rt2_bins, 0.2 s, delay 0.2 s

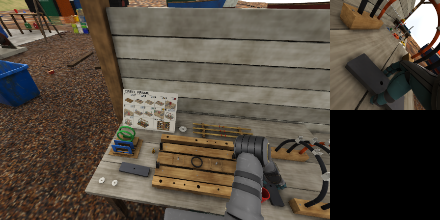R 390 -365 22, 0 0 -100, 0 -100 0, 63, tips 13 2 104, 18 77 106, 3 77 105. Base. Camera 24 169 812, 75 10 -65, 13 -99 0

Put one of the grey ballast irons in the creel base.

0 128 128 128 128 128 128 103 128 131 128 128 126 128 128 128 128 128 128 128
